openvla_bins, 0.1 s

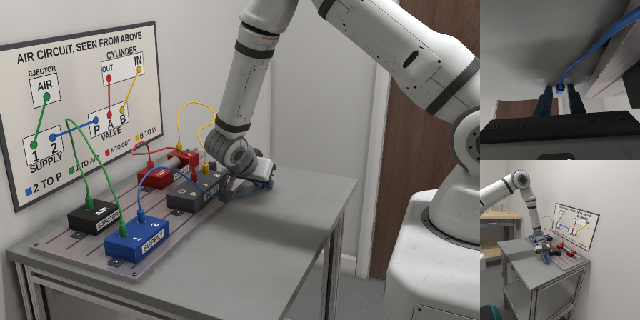R 57 54 1154, 38 37 85, -87 -17 47, 25. Base. Camera 495, -1 -93 -37

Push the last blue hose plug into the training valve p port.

128 128 128 128 128 128 0 128 128 128
